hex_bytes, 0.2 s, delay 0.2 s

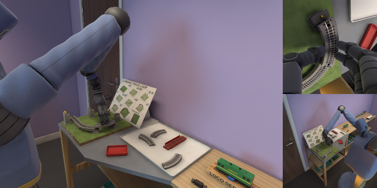R -231 488 981, 22 91 -35, 39 -42 -82, 21, tips 0 -20 174, 15 23 178, -15 23 178. Camera 566, 1 29 96, 100 -2 0

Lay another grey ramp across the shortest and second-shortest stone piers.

8017E8834800800800F62800800800800800800800800800
